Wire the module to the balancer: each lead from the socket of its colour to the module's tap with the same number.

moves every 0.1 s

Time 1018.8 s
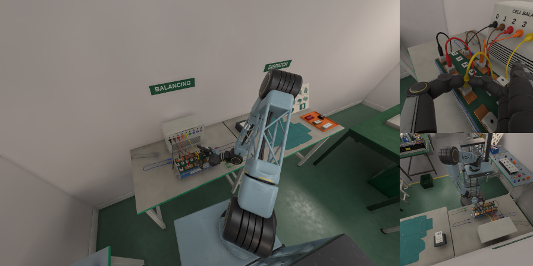C545 R496702387411541519522502598005t500485656i530603673m500513658r470606671e576560373

R498519501
R498517501
R498515502493499502500
hold
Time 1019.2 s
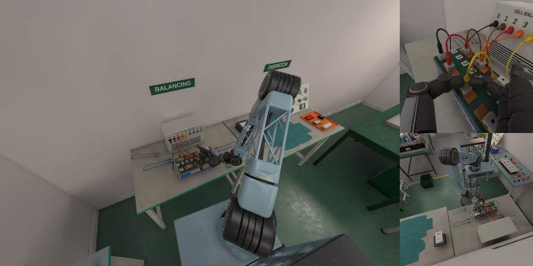C545 R496703387412542521522497598005t500485655i530603673m500513658r470606672e576561374

hold
R498512502t500516491m500473483r500502499
R498509502t500511494i500510494m500480489r500504498
R498507502t500501499i500517488m500495497r500518487
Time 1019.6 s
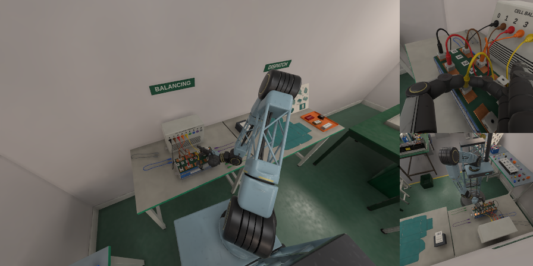C545 R496703387412542520521498598005t500485656i530604673m500513658r470606671e576560373

R498504502t500494502i500515490m500506502r500514489
R498502502t500493502i500515488m500507502r500512491
R499498501t500493503i500509492m500508503r500511490
R505495499496500499500t500495502m500504502
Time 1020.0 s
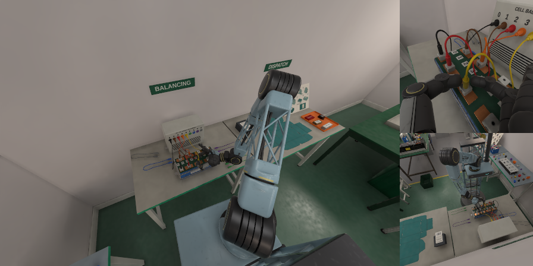C545 R496703386411542518521502598017t500479657i530623659m500519660r470621661e576560373

R510493497497500496500t500498501m500501501r500508492
R514488495497500491500t500501500i500504496m500499500r500505495
R515483493497500486500r500503497
R514479492498499482500t500501500r500499501e477446459
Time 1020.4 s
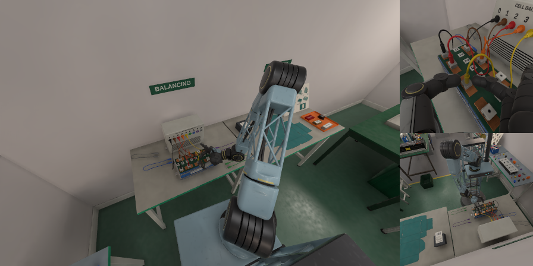C545 R500699384416552516521504598019t500478658i530621660m500520661r470620661e571548365

R511478491498499480500r500506495e482447452
R507477491497498480500e483450449
R505476491497497480500r500504496e478454447
R504475491498497480500e474458448
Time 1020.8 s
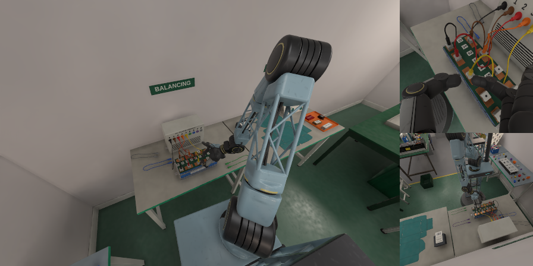C545 R504690380433573512519502598019t500478658i530622660m500520661r470623658e564528346

R504475491499497481500r500502498e469463450
R503476491498496482500r500504496e461468453
R502478492498496483500e459474457
R503480494498497483500e463480461
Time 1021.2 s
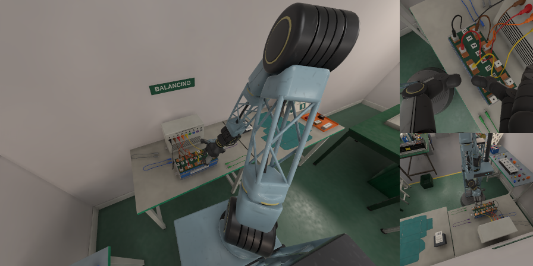C545 R506681377453588508515500599019t500478658i530622660m500520661r470622659e550515326

R506484496497499484500e471485469
R513495502495504488500e483494487
R520507507494509491500e492502507
R527520512491517496500e501510526
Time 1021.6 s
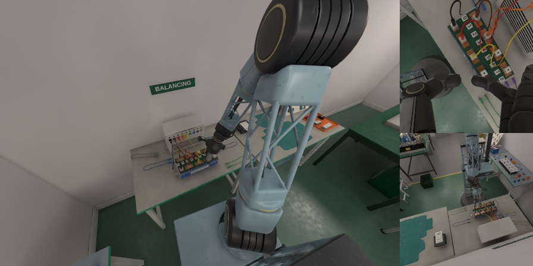C545 R512678377469595504520502598019t500478658i530622660m500520660r470622659e542511320

R531527515489524499500
R532530515488531501500
R532527514487534501500
R529523511486535501500
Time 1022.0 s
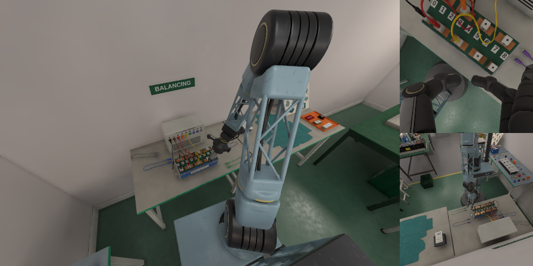C545 R524689382469595500556518581019t500478658i530622660m500520661r470622659e545518334

R527521510486534500500
R525519509486534499500
R523518508485534499500
R522517508485535499500
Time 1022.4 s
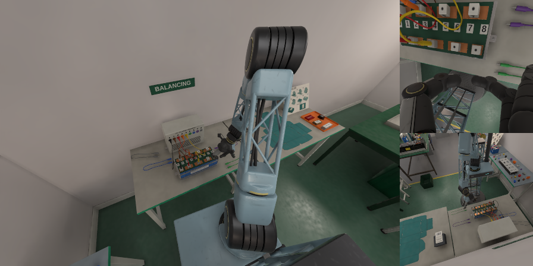C545 R534697386468595495586531540019t500478658i530622659m500520661r470622659e545525346

R522517509485535498500
R521516509485534497500
R520515508485533497500
R519515508484534497500
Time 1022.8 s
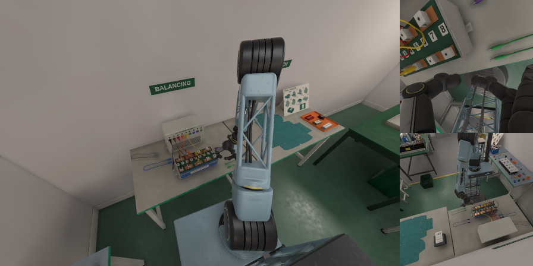C545 R543703390467594490594532489019t500478658i530622659m500520661r470622659e542533356

R519515509484534496500
R518516510484533495500
R517516510483533495500
R517516510483533494500
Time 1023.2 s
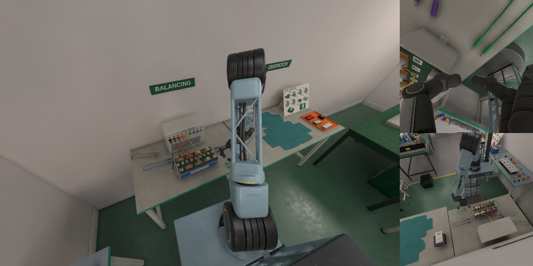C545 R550709393466593484578518440019t500478658i530622659m500520661r470622659e537543366

R517516511483532494500
R515519510485528494500
R512521509488523495500
R508520506492516496500
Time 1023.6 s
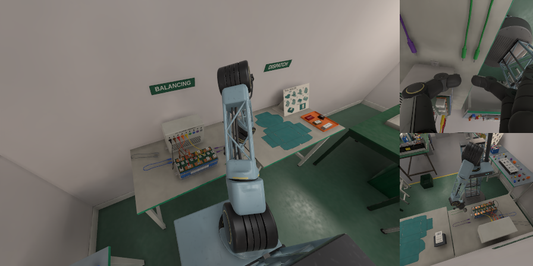C545 R556717397466591477549496413019t500478658i530622659m500520661r470622659e533555376

R505516503496509498500
R502510501498504499500
hold
hold
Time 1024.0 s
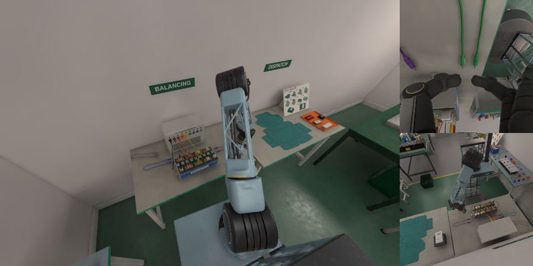C545 R557721398465591476541491409019t500478658i530622659m500520660r470622659e533560380

hold
hold
R499508500
R498516500498500499500
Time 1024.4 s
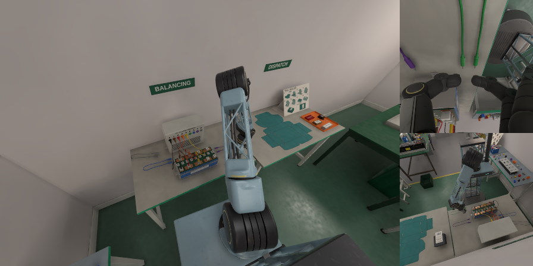C545 R557722398466591476541492409019t500478658i530622659m500520661r470622659e533561380

R498525500497501498500
R498528501497501498500
R499526500
R500519501499500500500
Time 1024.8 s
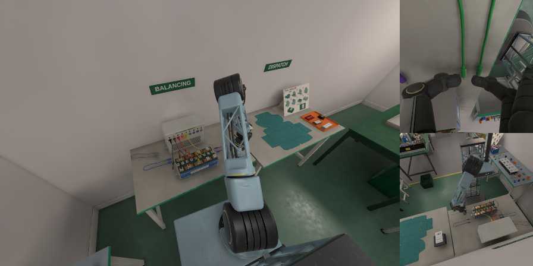C545 R557732398467590472540487409019t500478658i530622659m500520661r470622659e532570385

R500512501
R500508500
hold
hold
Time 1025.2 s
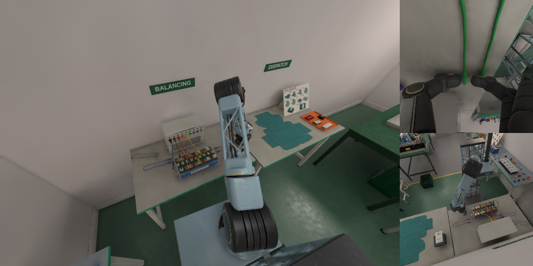C545 R557736399467590472540487409017t500478658i530622659m500519659r470622659e533573387

Rt500501500i500503497m500500501r500503497
Rt500504500m500496501
hold
Rt500504500m500496501r500503497
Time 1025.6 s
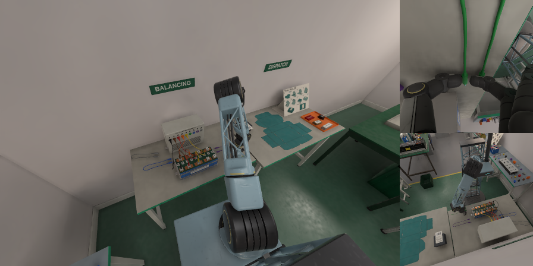C545 R557736399467590472540487409012t500480657i530621660m500515659r470621660e533573387

Rt500504501m500496501
Rm500496501
Rt500504500m500496500
Rt500499500m500500501
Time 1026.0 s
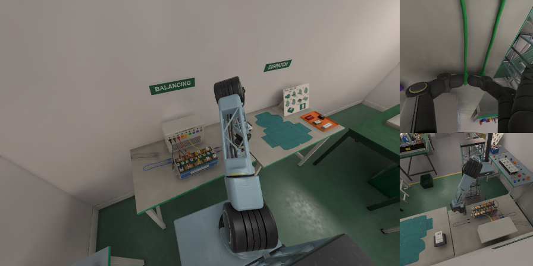C545 R557736399467590472540487409005t500483658i530621660m500512660r470621661e533573387

Rt500502498i500502498m500495497r500503497
Rt500503498i500501499m500494497r500501499
Rt500504498i500499500
Rm500494497r500500499
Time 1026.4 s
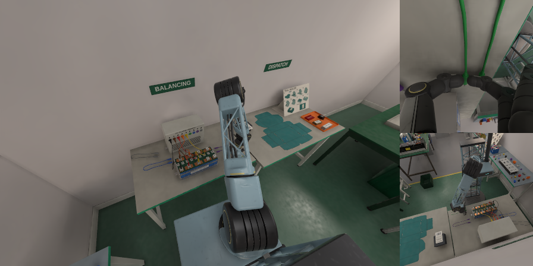C545 R557736399467590472540487409005t500483657i530619662m500511660r470619662e533573387

hold
Rt500505498i500503498m500492496r500501499
hold
R500501499t500506497i500503497m500491495r500503498
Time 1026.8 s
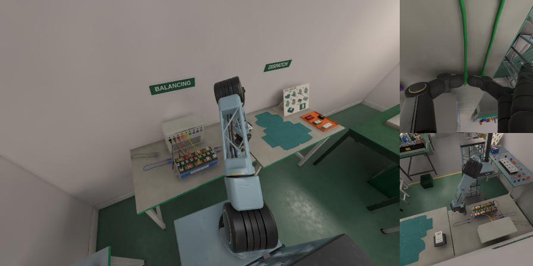C545 R557736399467590472540487409005t500483657i530616664m500511659r470615665e533573387

R500498499
R500493499t500507496i500501499m500489494r500502498
R500483501501498501500t500508496i500502498m500488494
R501473505503494503500i500502498r500498501
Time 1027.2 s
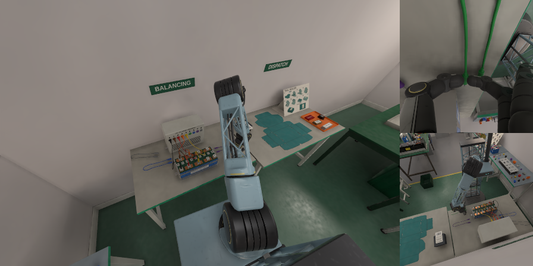C545 R557733398467590472541487410005t500483658i530613667m500511660r470617664e533570386

R502460509506489506500t500509496i500499500m500487493r500492505
R504450513509484508500t500510495i500499500m500486492
R505441517512479511500m500485491r500492505
R505436521513474513500t500511494m500483490r500492505
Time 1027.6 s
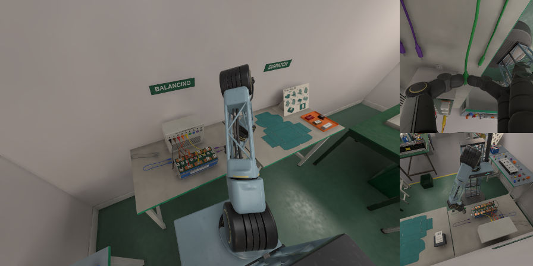C545 R558714403463590476560503420005t500484658i530606672m500511660r470609669e537556377

R506433523515472515500r500492504
R506432524516471515500t500511493i500507495m500482489r500495503
R507432523517472515500t500512493r500499500
R506432524517472514500i500508495m500481488r500502499
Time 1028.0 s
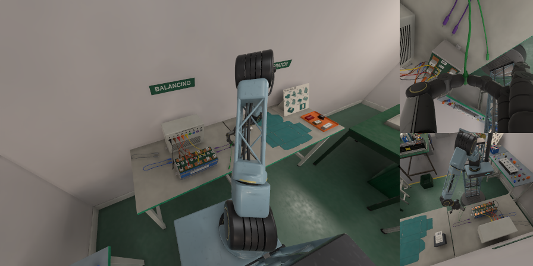C545 R560687413455587480582531452004t500484658i530606671m500511660r470602672e547541364

R507432524518472514500t500513492m500480487
R506431524518471514500m500479487
R506432524519472514500
R506432524520472514500t500514491m500478485r500499501
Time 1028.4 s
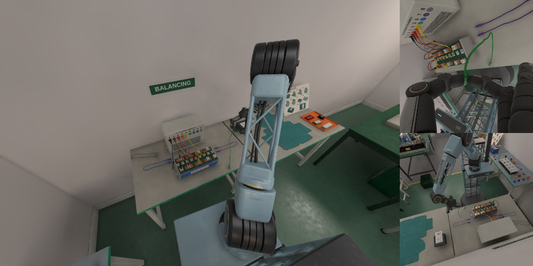C545 R563659422447583482585553498004t500484658i530613667m500511661r470604671e554532354

R507435525521473514500e516493488
R509438528521474513500t500515490i500499501m500477484r500498501
R512449534521474512500
R516460541522474512500t500516490m500476483r500498501
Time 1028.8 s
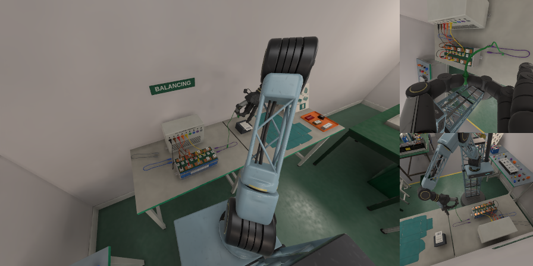C545 R566634433440579485567560544004t500484658i530613667m500511661r470602673e561531351

R520477547523475512500
R520492551524475512500t500517489i500499500m500474482r500498501
R515510548525476512500
R506525542526476511500t500517488m500473480r500497501
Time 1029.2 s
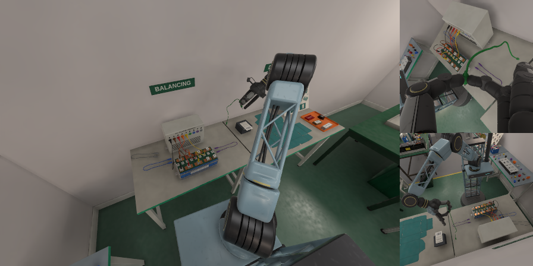C545 R574629452434574487536547581004t500484659i530607671m500511661r470600673e573544361

R494540531526477510500t500518488i500502498r500497501
R482550521527478510500
R473559512528478510500t500519487i500504497m500471479r500498501
R468564506528479509500
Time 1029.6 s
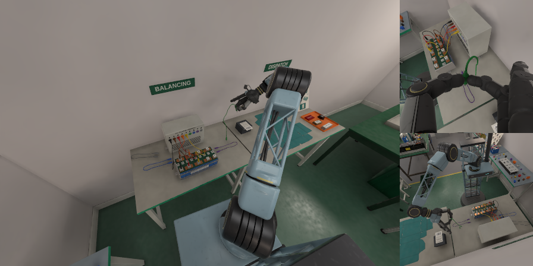C545 R568646461427568490501515599004t500484659i530604673m500511661r470597674e580556368

R463563500528479508500i500505497m500471478r500498501
R460558495528480507500
R456549487529480507500
R452542479530481507500e507501497
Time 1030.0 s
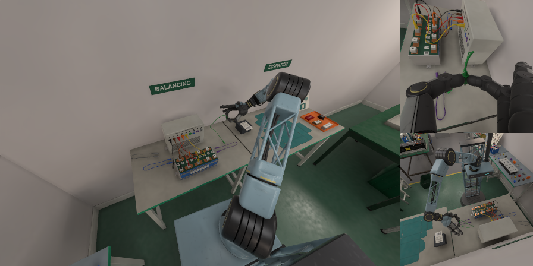C545 R553669460422563494473476593004t500484659i530608671m500511661r470596675e585562371

R447534471530481507500
R444527466530482506500
R442522462531482505500
R443521461531483505500
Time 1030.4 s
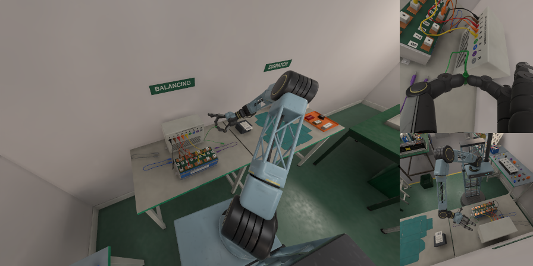C545 R531680448418557498456438564004t500484659i530608670m500511661r470596675e588560367

R443521461531484505500
R444521462530485505500
R445520463530485505500e523518499
R446519466529486504500
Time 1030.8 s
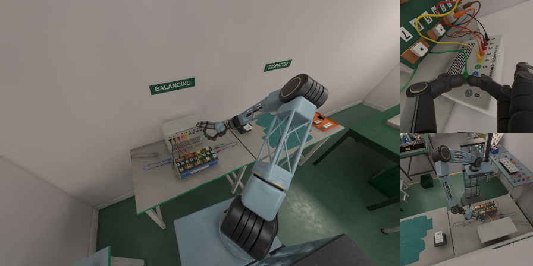C545 R508688433414551503451415521004t500484659i530608670m500511661r470596675e597564365

R451517474525488504500
R459514483520490503500
R470510495514493502500
R478506502509496502500
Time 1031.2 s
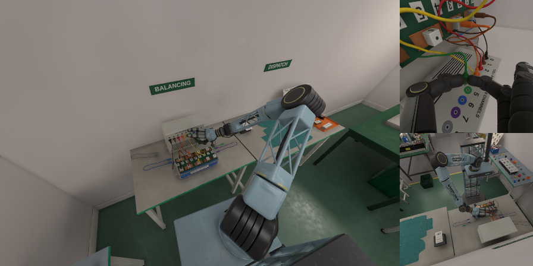C545 R491694425411546504454412488004t500484659i530608670m500511661r470596675e604575367

R487503506
R493502506i500499500r500498501
R497500505500500500500t500515490i500498501m500476483r500496502
Rt500512492i500497502m500481487r500493503
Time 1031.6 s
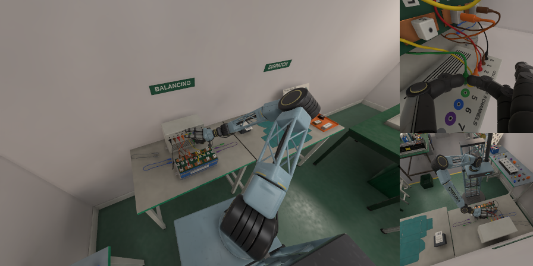C545 R487695428411545505455412484004t500484659i530607671m500511661r470594676e604579369

Rt500509494i500494504m500485491r500495502
Ri500496502r500499501
Ri500501499r500502499
R499500502
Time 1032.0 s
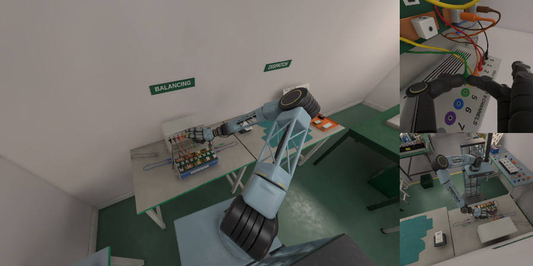C545 R487695428411545505455412484004t500484659i530602673m500511661r470591678e604579369

R497500507501499500500i500499500r500503499
R494500513502499501500
R492500517502498501500
R492500519502498501500i500496502e488506511
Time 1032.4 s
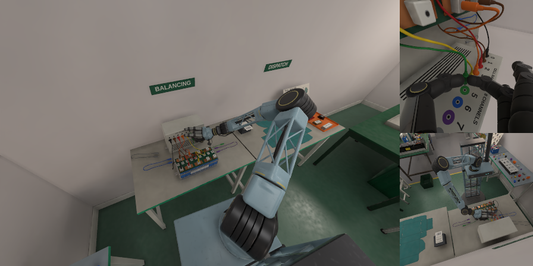C545 R486695432410544504456412482004t500484659i530602673m500511661r470594677e602581372

R492500517e487504510
R494501513e492504507
R496500509i500497501e495503504
R498499506e498502502
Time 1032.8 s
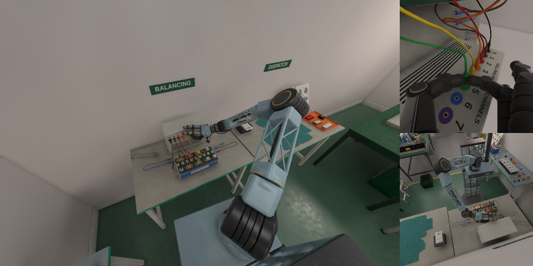C545 R483695438410543503457412481004t500484659i530598675m500511661r470594677e597582375

Rt500510494i500498501m500484490e499501501
Rt500512492i500498501m500481487
R500500501501500500500t500514491m500478485
Rt500516490m500475483
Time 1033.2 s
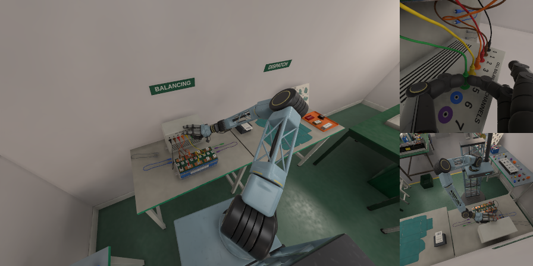C545 R483695438410543503457412480004t500484658i530596676m500511661r470594677e597582375

Rt500518488m500473480
Rt500519487m500471477
R499500502
R497500504
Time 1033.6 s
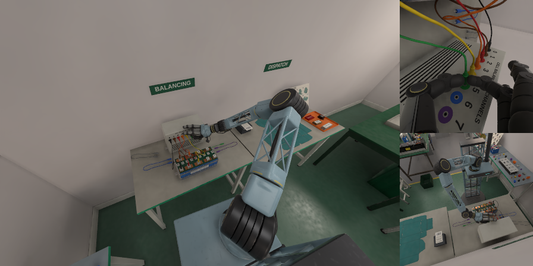C545 R483695439410543504457412480004t500484659i530595676m500511661r470594677e597583375

R496500506i500499500
R495500508
R495500509
R494500509
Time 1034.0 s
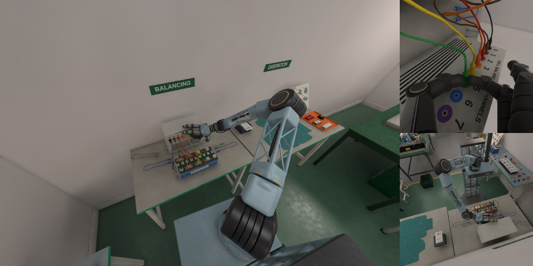C545 R482695441410543504457412480004t500484659i530594676m500511660r470594677e596583376

R495500506
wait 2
Rt500512492m500481488
Rt500502499m500496499
R498501501t500499500m500500501
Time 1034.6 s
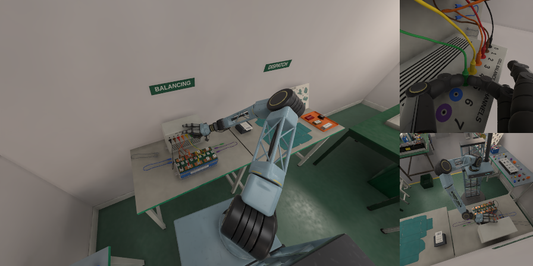C545 R481695442410543504457412480004t500483659i530594676m500511660r470594677e595583377

R498501500m500501500
Rt500499500m500502500
R500500498t500498500
R503498498t500495500m500505500
R509495498t500491500i500514493m500509500r500514493
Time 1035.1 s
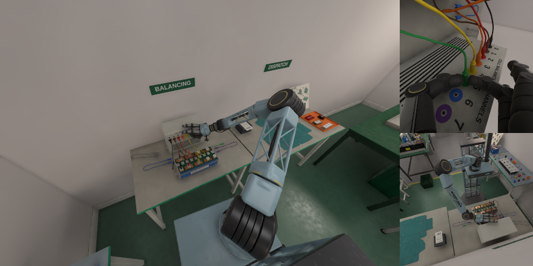C545 R482695442410543504457412480009t500481659i530594676m500513661r470594677e596583376

R518490498499500500500t500494500i500517491m500507500r500519489e505488491
R525486496498501500500t500498500i500517490r500523486e507482487
R531484491495503500500t500501500i500516489r500516489e508477483
R536485486491505499500i500514489r500511491e509473480
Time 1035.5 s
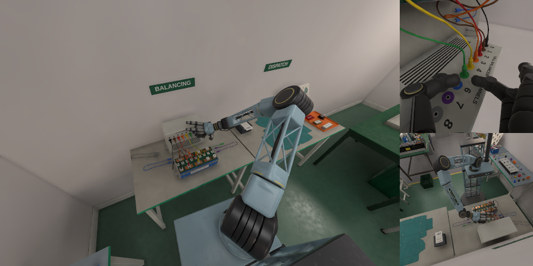C545 R491690440410544504456412483021t500476658i530614666m500520661r470618663e599577372

R541489482485507497500i500510492r500506495
R544493482481509496500t500501500i500506495r500505496
R546499483479512493500
R547504485477515489500
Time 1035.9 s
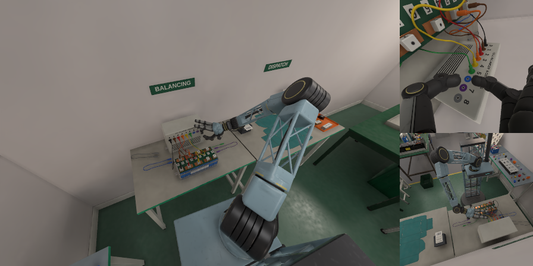C545 R508687433413550505451413511020t500477658i530624657m500520661r470624658e600564363

R545507490477517485500
R541509494478517483500
R537511500481518481500
R533512503484518479500
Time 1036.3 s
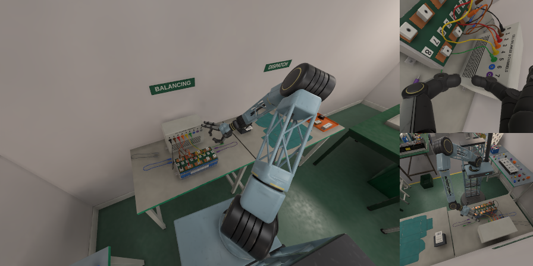C545 R526691430427569507442434547019t500477658i530625657m500520661r470625657e588550359

R528513505487518478500
R523514507489518477500
R520514509492517477500
R518514511494517477500e448488506
